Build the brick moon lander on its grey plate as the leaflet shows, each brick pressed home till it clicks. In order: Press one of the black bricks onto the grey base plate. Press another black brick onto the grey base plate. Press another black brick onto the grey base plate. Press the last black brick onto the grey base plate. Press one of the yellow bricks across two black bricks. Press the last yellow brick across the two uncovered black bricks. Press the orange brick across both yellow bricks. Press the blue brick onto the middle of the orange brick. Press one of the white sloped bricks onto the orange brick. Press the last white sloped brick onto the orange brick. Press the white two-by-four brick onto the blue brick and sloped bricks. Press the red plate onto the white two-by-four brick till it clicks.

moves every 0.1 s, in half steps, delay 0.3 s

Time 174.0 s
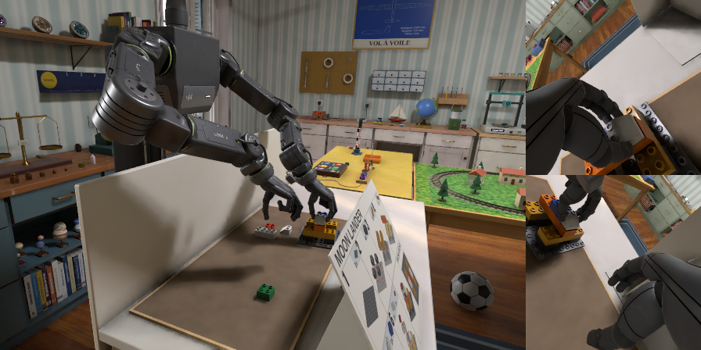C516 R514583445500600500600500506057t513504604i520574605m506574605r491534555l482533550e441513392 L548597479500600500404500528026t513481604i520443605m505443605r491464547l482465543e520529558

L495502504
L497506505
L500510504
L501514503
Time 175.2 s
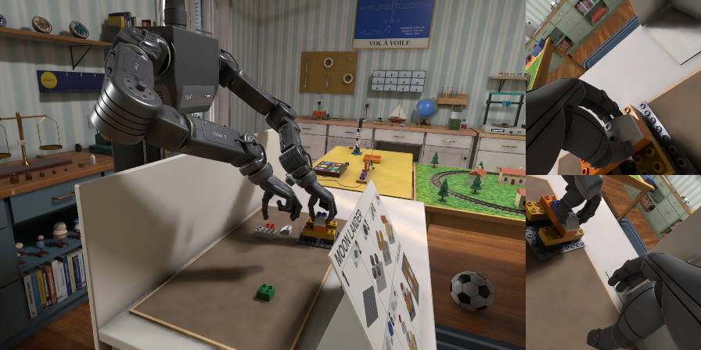C516 R513583445500600500600500506057t513504604i520574605m506574605r491534555l482533550e441513392 L548599478501600500404501528026t513482604i520444605m505443604r491464547l482465543e519530557

L500510504t501485497i499507498m500507498
L500504504t501500500i500501500m500501500
L498500503t500501500i500499500m500499500
L498498503t500501500i500498500m500498500
L498494503t500501500i500498500m500498500
R497498505500498500500 L498488503t500502500i500497500m500497500
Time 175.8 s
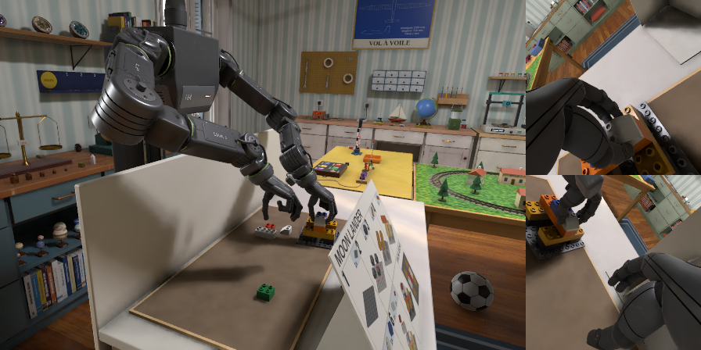C516 R514583445500600500600500506057t513504604i520574605m506574605r491534555l482533550e441513392 L548599478500600500404500528029t513484604i520442605m505442605r491464547l482465543e519530558

R500502519500490500500 L498478503t500507500i500492500m500492500r500500502l500500501
R505508534500480500500 L501466506t500511500i500486500m500487500r500501503l500502505e513480509
R510512551500468500500 L511454519t500508500m500489500r500501506
R512516562500460500500 L524446541m500493500r500501505l500501502
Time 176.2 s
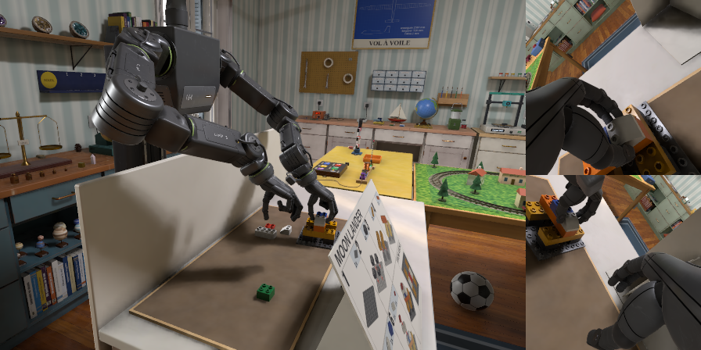C516 R514583446500600500600500508057t513504604i520574605m506574605r491534555l482533550e441513392 L548597479500600500404500528036t513487604i520438605m505438605r491464547l482465543e519530558

R512518570500456500500 L541452566r500500503l501500501
R511518571500454500500 L552462586r500500502l501500501
R510516573500454500500e559498526 L560470595l501501502e509460582
R511516571500454500500e562494530 L562472599l500500501
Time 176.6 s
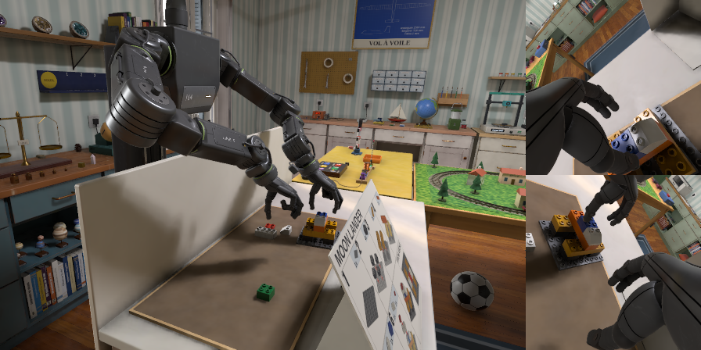C516 R516587457499600500594500534057t513504604i520574605m506574605r491534555l482533550e448515395 L553588487500600500404500528055t513495604i520427605m505427605r491466553l482467548e523525565

R512518570501456498500e567492536 L562472599r500500501l500500501
R511518569501456498500 L561472598
R511518569500456500500 L561472598r500501501l500500501
R511516569500454500500 L561474598
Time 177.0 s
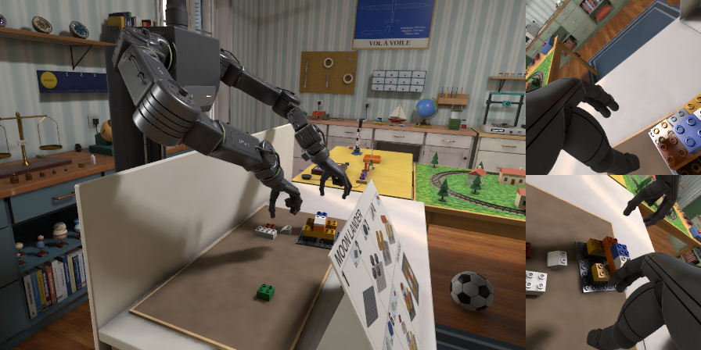C516 R519590470500600500581500559057t513504604i520574605m506574605r491534555l482533550e459514401 L564583504500600500404500529056t513495604i520427605m505427605r491466555l482468549e524517580

R512518570500454500500 L557486593
R511520571500454500500 L552502583
R511526569500456500500 L536516559
R510534563500460500500e574474588 L521524535
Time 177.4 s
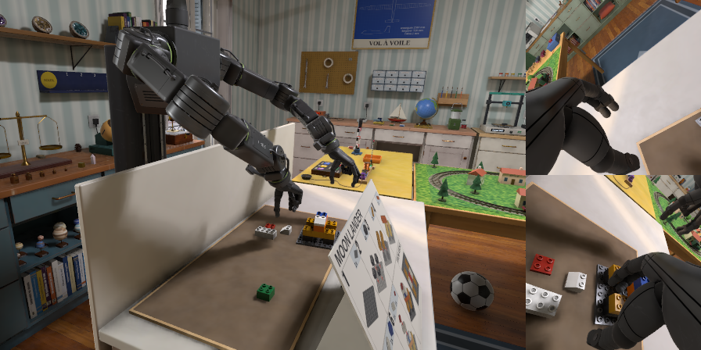C516 R521594483500600500560500580057t513504604i520574605m506574605r491534555l482533550e472511409 L575579522500600500404500529056t513495604i520427605m505427605r491467556l482468550e521512593

R509538549501468498500e544504569 L508520517
R506538532501478498500e514530542 L501508506500500500500
R499524516e500532519 L497500498
R494510506 Le505494496
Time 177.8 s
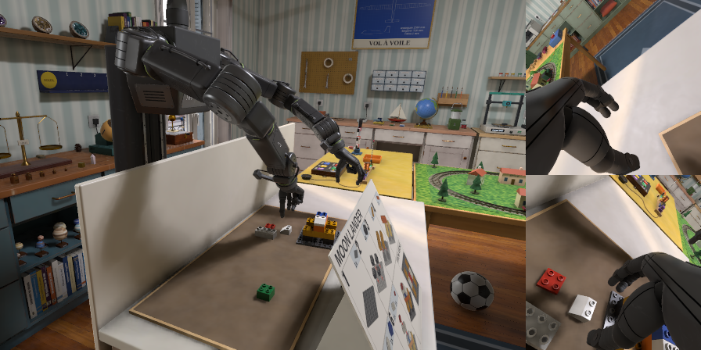C516 R523599493500600500541500591057t513504604i520574605m506574605r491534555l482533550e485507424 L580583528500600500404500528056t513495604i520427605m505427605r491467556l482468550e520512596

hold
hold
hold
hold
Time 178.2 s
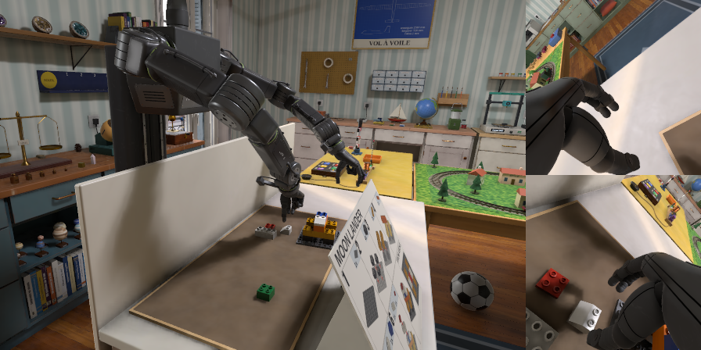C516 R524603495500600500537500593057t513504604i520574605m506574605r491534555l482533550e485511426 L580583528500600500404500529056t513495604i520427605m505427605r491467556l482468550e520511595

hold
hold
R494498498 L497498498
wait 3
R496516500500498500500t500505500i500497500m500497500
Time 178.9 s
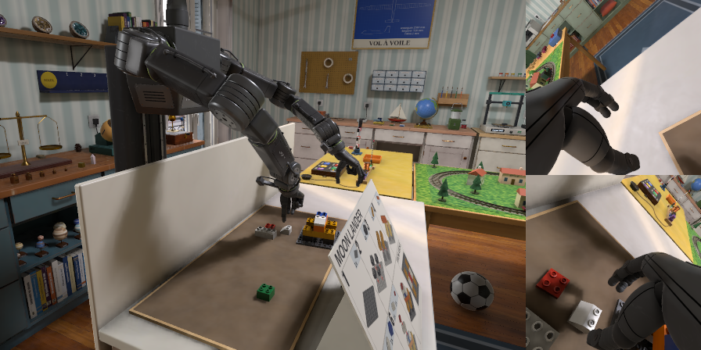C516 R523603495500600500537500593057t513504604i520574605m506574605r491534555l482533550e485511426 L580583528500600500404500529056t513495604i520427605m505427605r491467556l482468550e520511595

R498532499500496500500t500507500i500495500m500495500
R498540499i500495500
R498540499t500506500i500495500m500495500
R498538499i500495500m500495500
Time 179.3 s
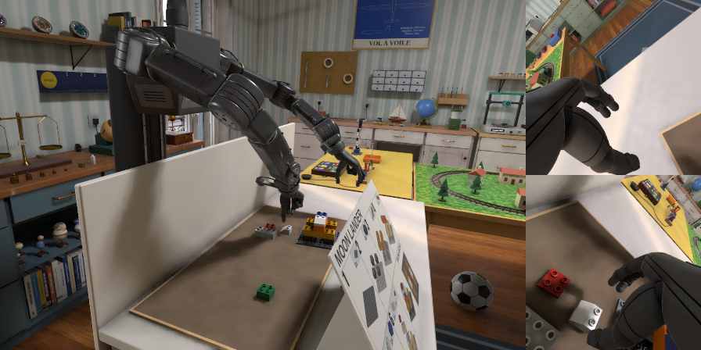C516 R523604495500600500536500593053t513507604i520572605m506572605r491534555l482533550e484513426 L580583528500600500404500529056t513495604i520427605m505427605r491467556l482468550e520511595

R498534499t500504500i500495500
Rt500503500i500495500m500496500
R496508500t499504500i500495500m500496500
Ri500495500m500496500
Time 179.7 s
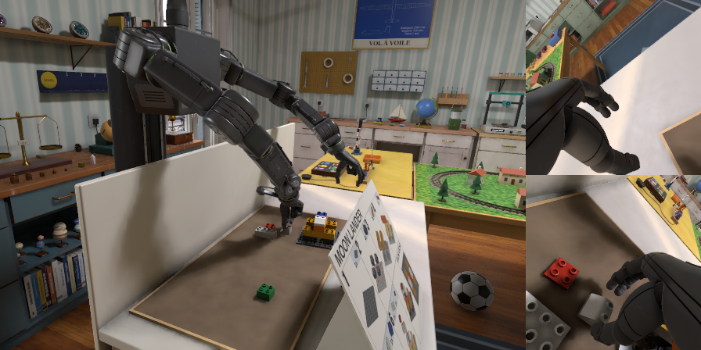C516 R524612495499600500535500594040t513513604i520565605m506566605r491534555l482533550e481521428 L580583528500600500404500529056t513495604i520427605m505427605r491467556l482468550e520511595

R496500500500498500500t500503500i500495500m500496500
Rt500503500i500495500m500496500
R498500499t500499501i500501500m500496501
Ri500499499m500501500
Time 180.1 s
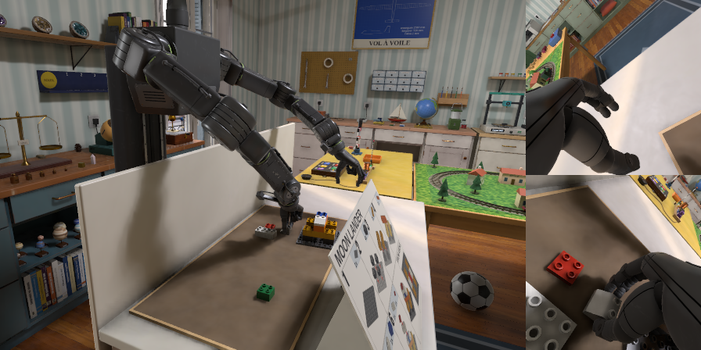C516 R524614495500600500535500594030t512517604i520559605m506560605r491534555l482533550e481522429 L580583528500600500404500529056t513495604i520427605m505427605r491467556l482468550e520511595

Rt501511498i499494499m499497499r500500499
Rt502522494i499489497m499492496r500500497l501501498
Rt503529490i498485496m499487495
Rt503527491
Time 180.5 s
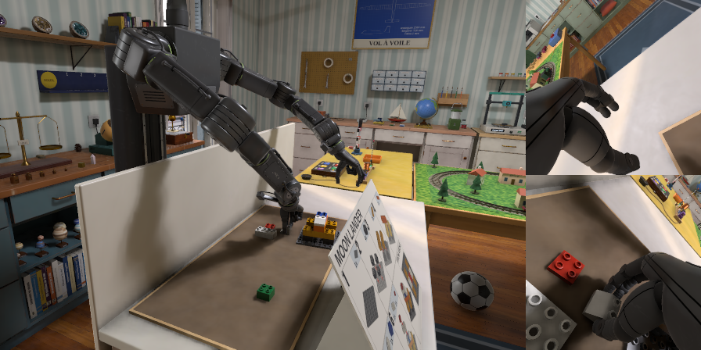C516 R524614495499600500534500594029t512517605i520558605m505559605r491534555l482533550e480523429 L580583528500600500404500529056t513495604i520427605m505427605r491467556l482468550e520511595

R496496500i498484495m500487495r500500498l500500498
R496482500t503527491r500500498
R497462501m500487496r500500498l500500498e517462492
R501436498500506500500e522440481
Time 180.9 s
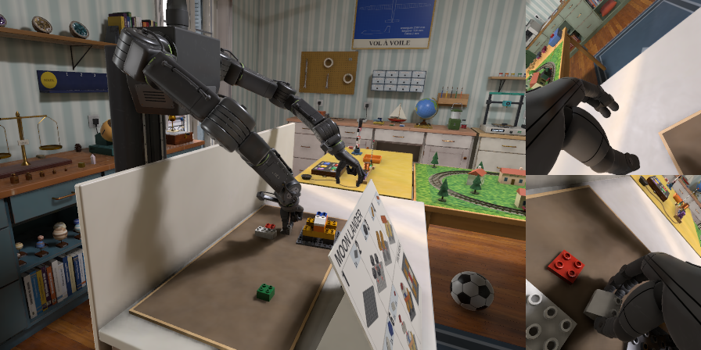C516 R524614495499600500534500594026t512519604i520557605m505558604r491534552l482534547e480523429 L580583528500600500404500529056t513495604i520427605m505427605r491467556l482468550e520511595

R506416499500514500500r500500498l501501498e519430474
R513418499500526500500e510444473 L497498498
R516434501500536500500e495476475
R521454501500542500500r500501498l500500499
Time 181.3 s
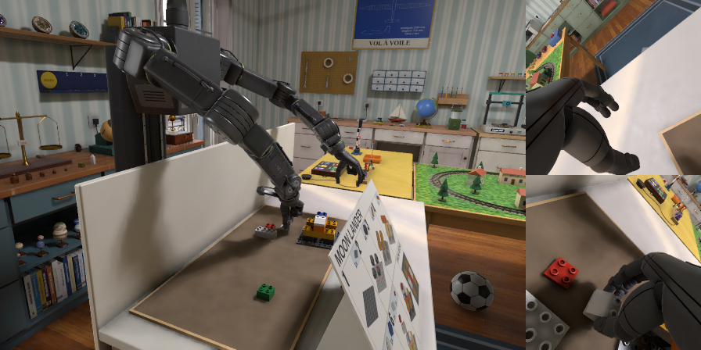C516 R524606494500600500536500593026t512519605i520557605m506558605r492534550l482534545e484513426 L580583528500600500404500529056t513495604i520427605m505427605r491467556l482468550e520511595

R524468499500546500500
R528480497500546500500
R528486497501546498500
R527490498501546498500
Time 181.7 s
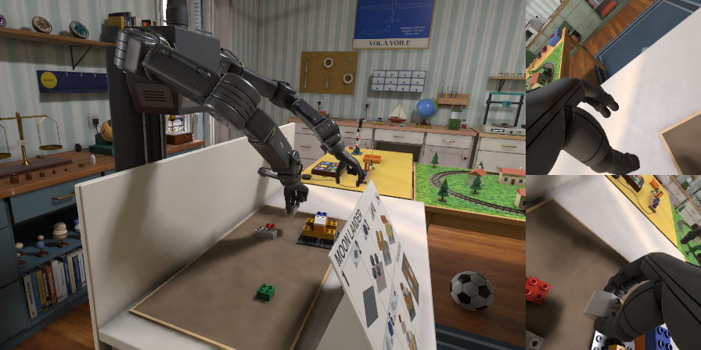C516 R528595495500600500556500583026t512519605i520557605m506558605r492535548l482534544e481513421 L580583528500600500404500529056t513495604i520427605m505427605r491467556l482468550e520511595

R526492500501546498500
R524492499500546500500
R524492499500546500500
R525492497499546497500
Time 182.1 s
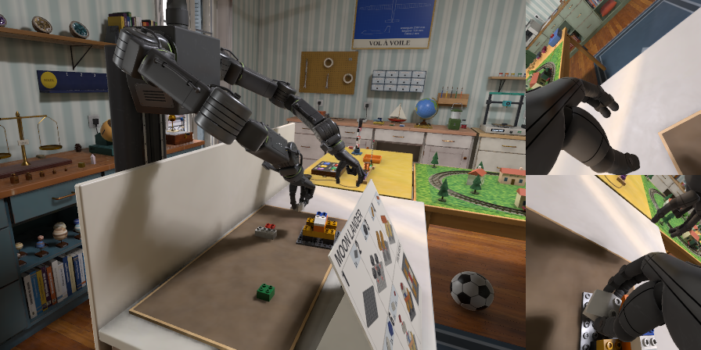C516 R533593494499600500577500564026t512519605i520557605m506558605r492535548l482534543e477520422 L580583528500600500404500529056t513495604i520427605m505427605r491467556l482468550e520511595

R527492498499544497500e503520525
R527492498498544499500e508516529
R526490500500544500500e510514533
R524492499500546500500e509516534
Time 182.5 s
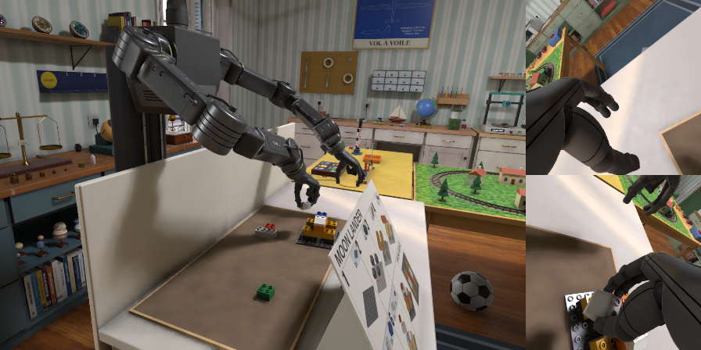C516 R538592494500600500592500539026t512519605i520557605m506558605r492535548l482534543e476525425 L580583528500600500404500529056t513495604i520427605m505427605r491467556l482468550e520511595

R525490497501546498500
R524492499498544499500
R524494499500544500500e518502542
R524502499500544500500e520500546
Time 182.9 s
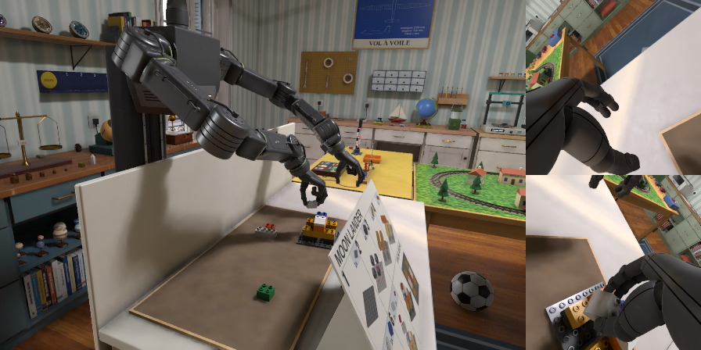C516 R544590494500600501600500508026t512519605i520557605m506558605r492535548l482534543e478528431 L580583528500600500404500529056t513495604i520427605m505427605r491467556l482468550e520511595

R525510497499544497500 L498498499
R520522499498538499500
R515528498500528500500
R507522500500516500500
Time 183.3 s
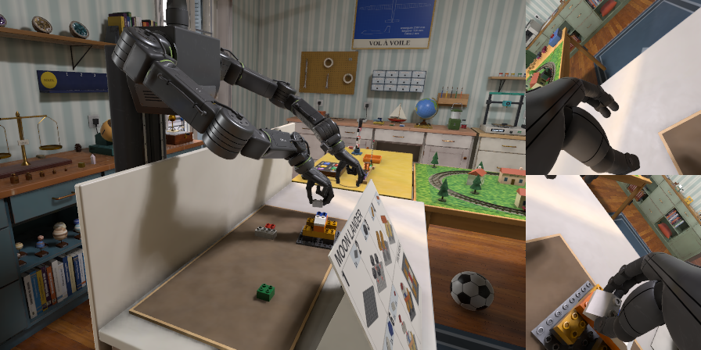C516 R549590494500600501599501483026t512519605i520557605m506558605r492535548l482534543e481529439 L580583528500600500404500529056t513495604i520427605m505427605r491467556l482468550e520511595

hold
hold
hold
hold
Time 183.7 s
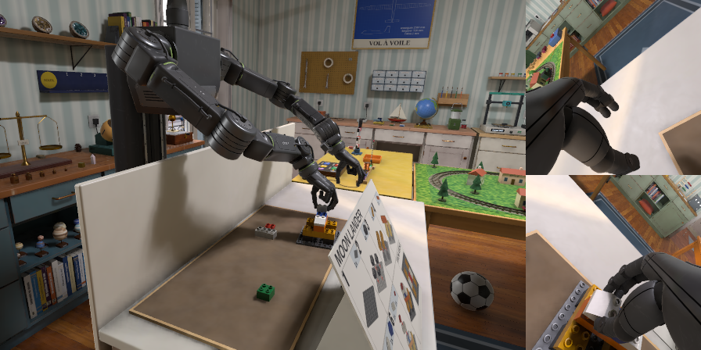C516 R552594494499600501594501467026t512519605i520557605m506558605r492535548l482534543e481531445 L580583528500600500404500529056t513495604i520427605m505427605r491467556l482468550e521511595

hold
R498498499
hold
R499498497
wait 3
R496500495
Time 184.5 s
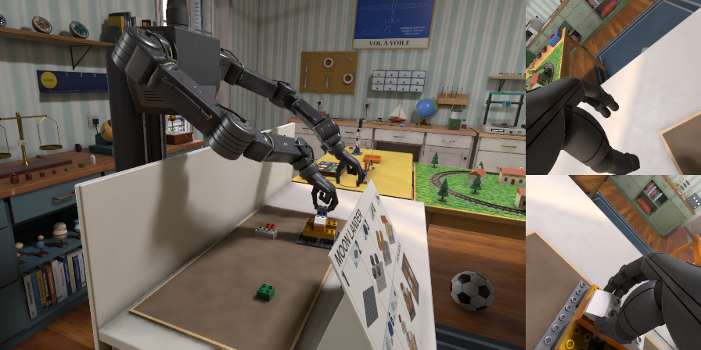C516 R552595494500600501594500467026t512519605i520557605m506558605r492535548l482534543e481531445 L580583528500600500404500529056t513495604i520427605m505427605r491467556l482468550e521511595

R496504491
R496508491
R497510493
R497510498
R496508500
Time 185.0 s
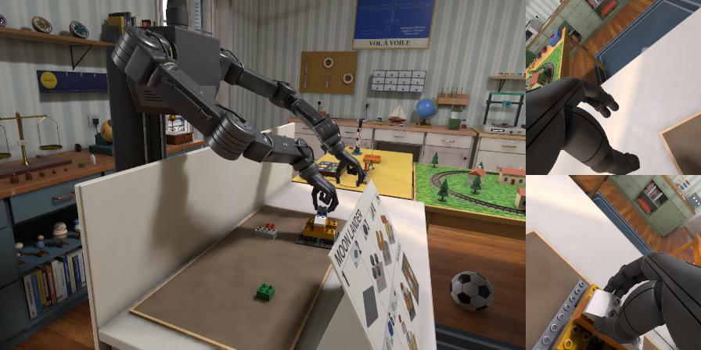C516 R552596492500600501594500467026t512519605i520557605m506558605r492535548l482534543e481531444 L580583528500600500404500529056t513495604i520427605m505427605r491467556l482468550e521511595

R497504501
R499502502
R500500500
R499500497
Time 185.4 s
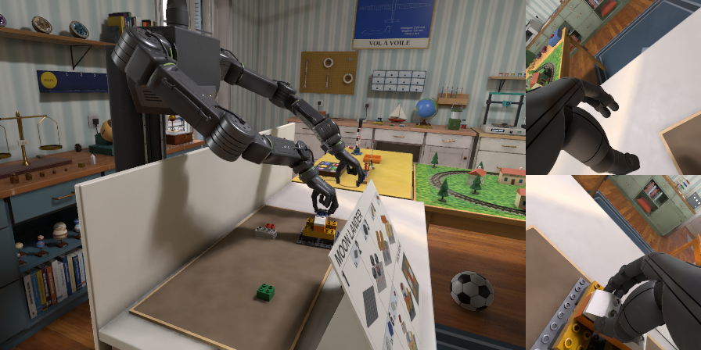C516 R552597492500600500594500467026t512519605i520557605m506558605r492535548l482534543e480532445 L580583528500600500404500529056t513495604i520427605m505427605r491467556l482468550e521511595

R496500495
R494500494
R494500498
R494500501
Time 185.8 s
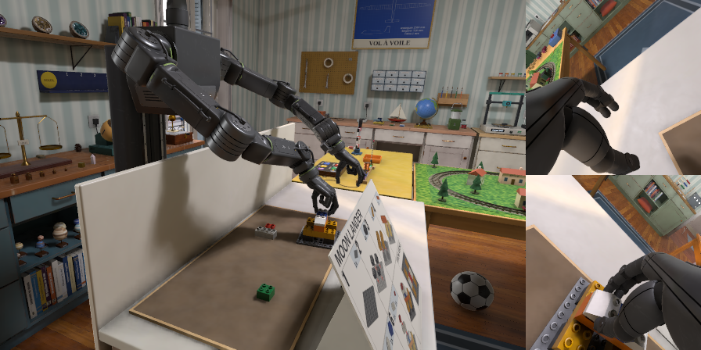C516 R552597492500600501594500467026t512519605i520557605m506557605r492535548l482534543e480532445 L580583528500600500404500529056t513495604i520427605m505427605r491467556l482468550e521511595

R496506502
R497510501
R498514499
R498516499500502500500
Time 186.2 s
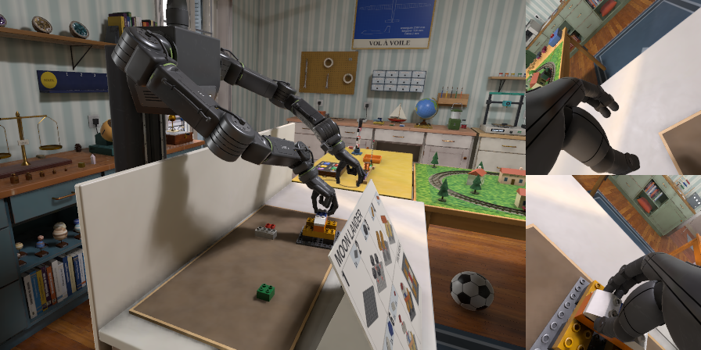C516 R552598492500600500594500467026t512519605i520557605m506558605r492535548l482534543e480532445 L580583528500600500404500529056t513495604i520427605m505427605r491467556l482468550e521511595

R498516499
R498518499
hold
hold
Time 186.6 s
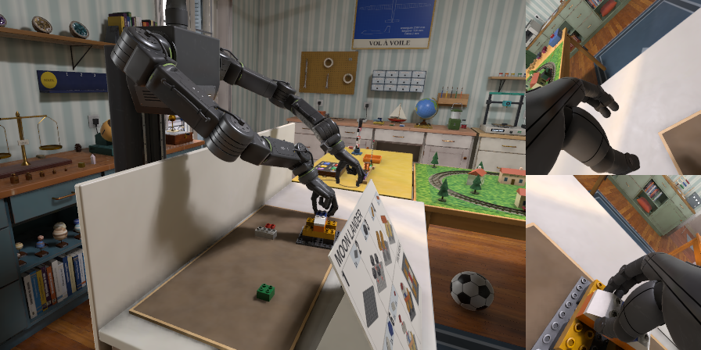C516 R552599492500600500594500466026t512518604i520556605m506557604r492535548l482534543e480533446 L579583528500600500404500529056t513495604i520427605m505427605r491467556l482468550e521511595

hold
R497510498t502515496i499493498m499494498
R497504498t500501500i500500501m500500501
R497500498t500499500i500501500m500501500
R497498498t500499500i500501500m500501500
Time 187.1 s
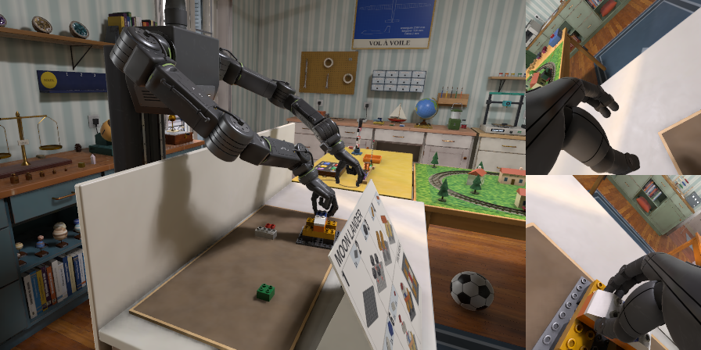C516 R552599492500600501594500466026t511518604i520556605m506557604r492535548l482534543e480533446 L579583528500600500404500529056t513495604i520427605m505427605r491467556l482468550e521511595

R496492500t500499500i500502500m500502500
R496488500t500498500i500503500m500503500
R498474499t501493500i500509500m500509500r500500501l500499502e508486491
R497462498500498500500t501489500i500514500m500513500r500499505l500499504e511480483
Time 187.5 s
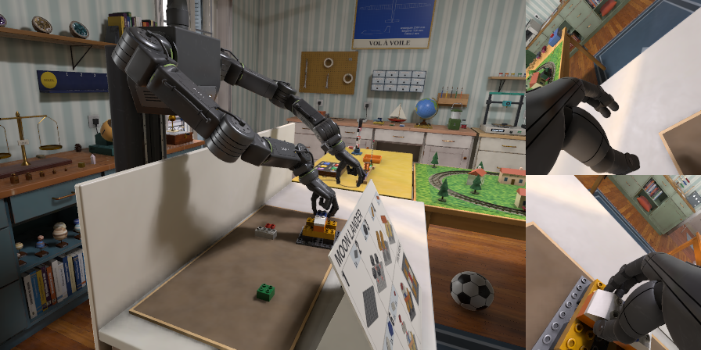C516 R552598492500600500594500466032t511515604i520559605m506560605r492535548l482534543e480533446 L580583528500600500404500528056t513495604i520427605m505427605r491467556l482468550e521511595

R485458498500486500500
R472464496500474500500t501495500
R458478495500464500500r500500502l500500501
R451492495500458500500r500500502l500500501
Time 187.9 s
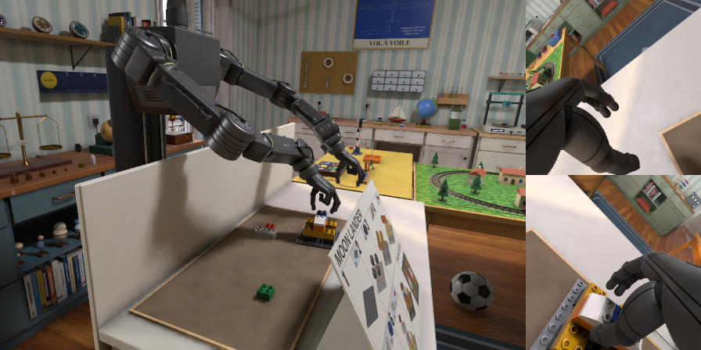C516 R551592492500600500596500471054t512505605i520572605m506572605r492534552l482533547e481530442 L580583528500600500404500529056t513495604i520427605m505427605r491467556l482468550e521511595

R449502494500456500500l500500501
R449506494500454500500r500500502l500500501
R449508494500454500500l500500501e482486450
R449506494502454501500
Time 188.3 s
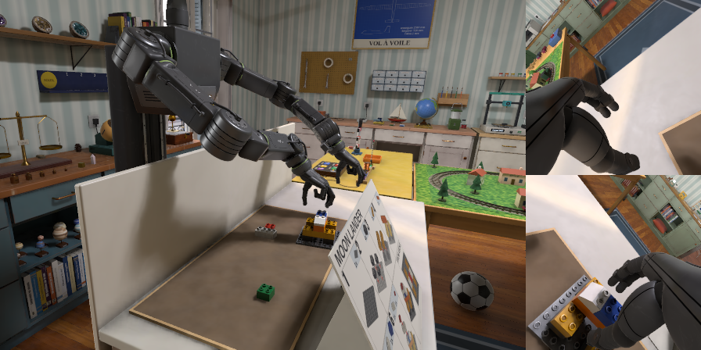C516 R542591491500600500600500496056t513504605i520573605m506573605r492534554l482533548e478529432 L580583528500600500404500529056t513495604i520427605m505427605r491467556l482468550e521511595

R449506494502454501500l501500501
R449506494500454500500
R448506495500454500500
R449506494500456500500
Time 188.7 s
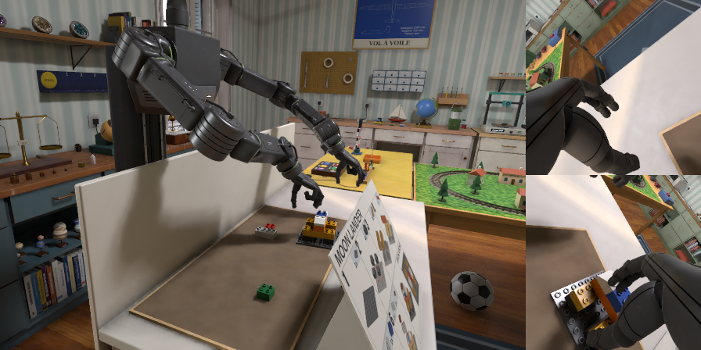C516 R534592491500600500597500525056t513504605i520573605m506573605r492534555l482533549e474527423 L580583528500600500404500529056t513495604i520427605m505427605r491467556l482468550e521511595

R449506494502456501500
R449506494501454503500e499466471
R448506495501454503500e503462476
R449506494500454500500e508458479
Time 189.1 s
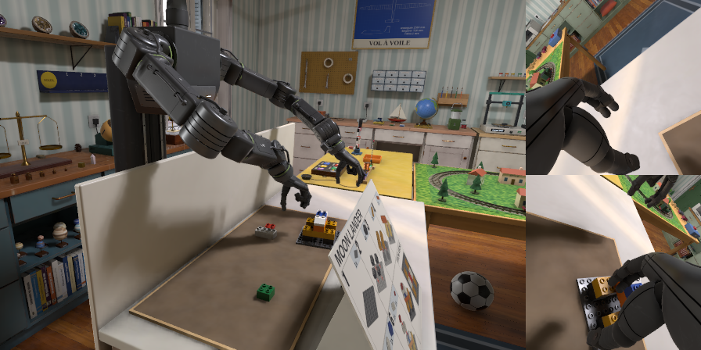C516 R526593490501600500587499548056t513504605i520573605m506573605r492534555l482533550e471523416 L580583528500600500404500529056t513495604i520427605m505427605r491467556l482468550e521511595

R448506495500454500500e510462485
R449510494500454500500e517460492
R449516494499456502500
R451524495499456502500
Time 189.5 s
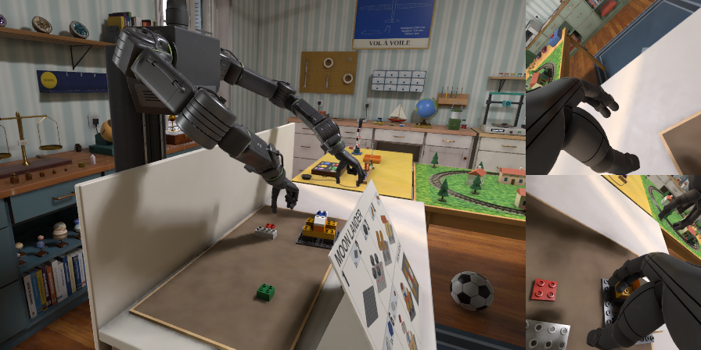C516 R517595489501600500570500572056t513504605i520573605m506573605r492534555l482533550e471517412 L580583528500600500404500529056t513495604i520427605m505427605r491467556l482468550e521511595

R460532496499464502500
R469536497502474501500
R482526498502484501500
hold
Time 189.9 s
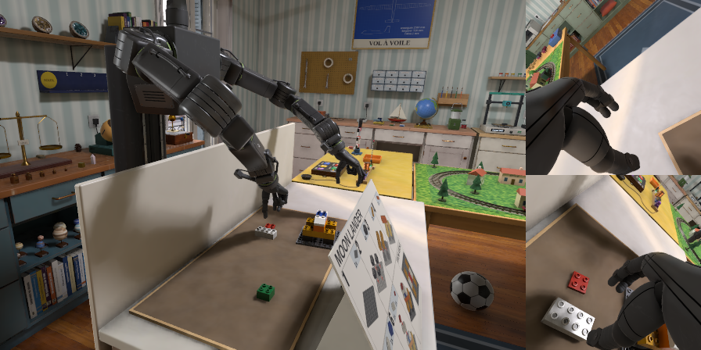C516 R508599488500600500548500588056t513504605i520573605m506573605r492534555l482533550e475511412 L580583528500600500404500529056t513495604i520427605m505427605r491467556l482468550e521511595

hold
hold
R497516501t500503500i500497500m500497500
R497532501t500505500i500495500m500495500
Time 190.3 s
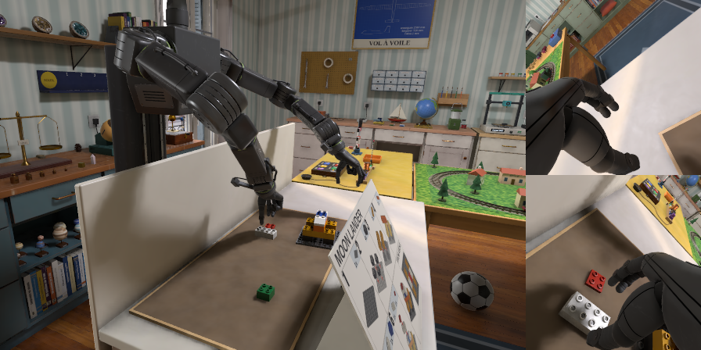C516 R506602488500600500542500591056t513504605i520573605m506573605r492534555l482533550e476510414 L580583528500600500404500529056t513495604i520427605m505427605r491467556l482468550e521511595

R497542501t500505500i500495500
R497542501t500505500i500495500m500495500
R497538501t500504500i500495500m500496500
R496534500t500504500i500495500m500495500
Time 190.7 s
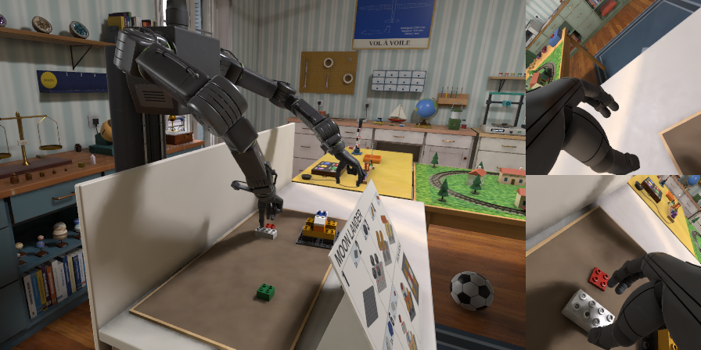C516 R506607488500600500542500591048t513508605i520569605m506569605r492534555l482533550e476513415 L580583528500600500404500529056t513495604i520427605m505427605r491467556l482468550e521511595

R497522498t500504500i500495500m500496500
Rt500504500i500495500m500496500
Rt500504500i500495500m500496500
Rt500504500i500495500m500496500
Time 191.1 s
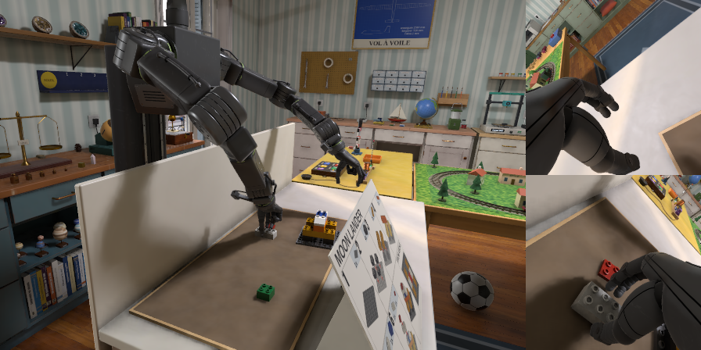C516 R506613488500600500542500591038t513513605i520563605m506563605r492534555l482533550e476518418 L580583528500600500404500529056t513495604i520427605m505427605r491467556l482468550e521511595

R497500501t500504500i500495500m500496500
Rt499500500i500499500m500496501
Rt500501500i500499500m500500501
Rt501512498i499494499m500497499r500500499
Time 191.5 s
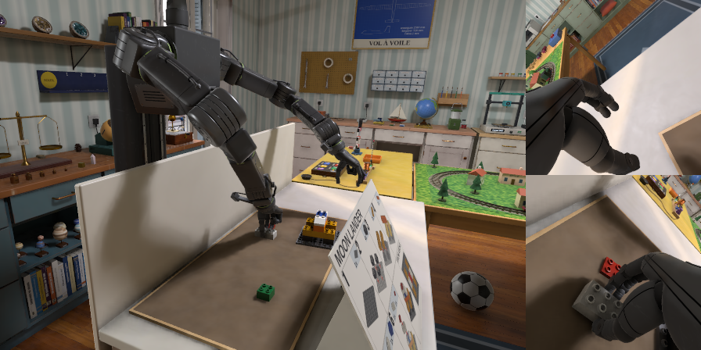C516 R506614488500600500542500591030t513516605i520558606m506558606r492534555l482533550e476518418 L580583528500600500404500529056t513495604i520427605m505427605r491467556l482468550e521511595

Rt502523494i498489497m499492496r500500497l500500498
Rt503530490i498485495m499487494
Rt503528490
R497498501t503529490i498484495m500487495r500500498l501500498
R497484501r500500498
R498466499r500500498l500500498
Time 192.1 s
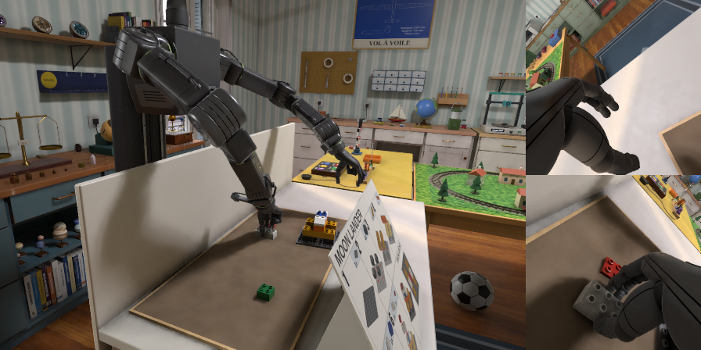C516 R506614488500600500542500591026t513519604i520557605m505557605r492534553l482533548e476518418 L580583528500600500404500529056t513495604i520427605m505427605r491467556l482468550e521511595

R503438499498506499500
R510418499500512500500r500500498l500500498
R520414499500522500500
R533424497500532500500
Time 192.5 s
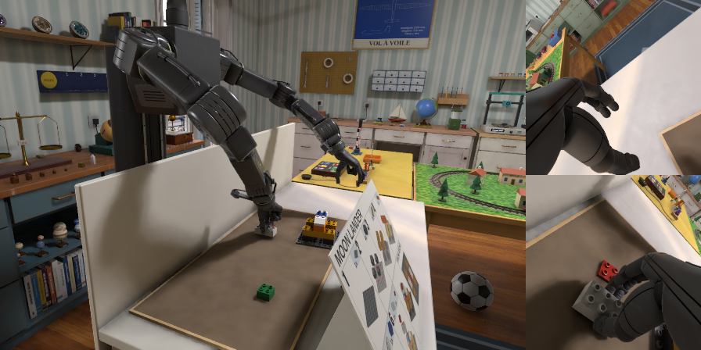C516 R507608488500600500543500590026t513519605i520557605m506557605r492534551l482533546e476515415 L580583528500600500404500529056t513495604i520427605m505427605r491467556l482468550e521511595

R538444496500538500500r500501498l500501499
R542460498500542500500
R542472498500542500500
R543480496501544498500e493524507
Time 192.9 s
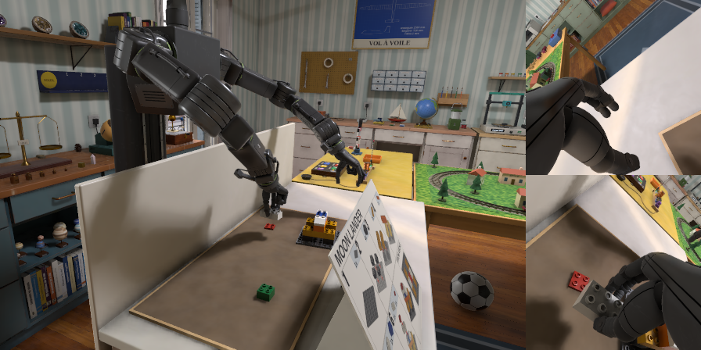C516 R512594488500600500558500582026t513519605i520557605m506557605r492534549l482534544e472512410 L580583528500600500404500529056t513495604i520427605m505427605r491467556l482468550e521511595

R543484496501544498500
R542486498499542497500r499501499l500501499
R542486498498542499500
R542488498500542500500
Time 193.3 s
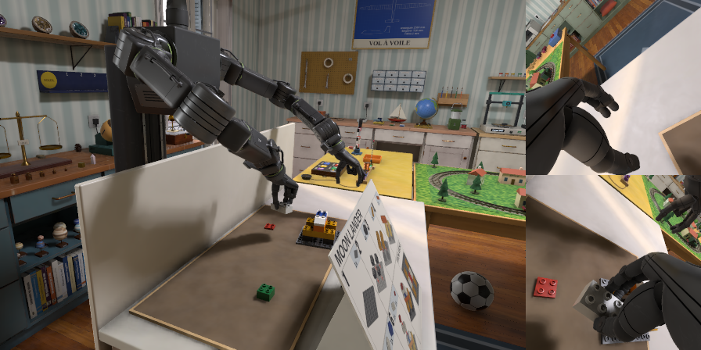C516 R520590487499600500578500563026t513519604i520557605m506557605r492534548l482534543e471516411 L580583528500600500404500529056t513495604i520427605m505427605r491467556l482468550e521511595

R540488497501544498500
R541488495501544498500
R540488497499542497500
R543488496498542499500
